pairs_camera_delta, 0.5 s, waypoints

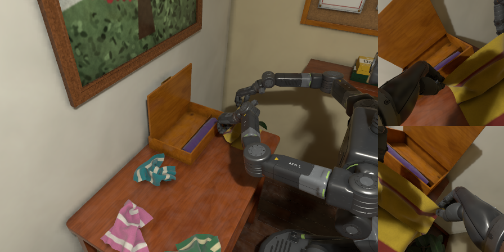R 288 -107 1565, -13 81 57, -94 -28 18, 0, tips 16 43 125, 20 53 126, 4 48 126, -12 47 122, -28 49 109. L 186 16 1413, -4 69 72, 80 45 -40, 0, tips 13 -47 123, 24 -50 126, 4 -49 125, -12 -47 122, -28 -49 109. Camera 982, 0 -78 -62

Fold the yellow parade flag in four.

R: position x=-17 y=+22 z=+31 rotation rx=+0.3 ry=+0.1 rz=+0.1 thumb thumb_x=+2 thumb_y=+23 thumb_z=-10 index index_x=-1 index_y=-15 index_z=-6 middle middle_x=+1 middle_y=-7 middle_z=-4 little little_x=+0 little_y=+0 little_z=+0 | L: position x=-19 y=+22 z=+30 rotation rx=+0.1 ry=-0.1 rz=+0.1 thumb thumb_x=+4 thumb_y=-18 thumb_z=-9 index index_x=-4 index_y=+14 index_z=-5 middle middle_x=+1 middle_y=+6 middle_z=-3 little little_x=+0 little_y=+0 little_z=+0
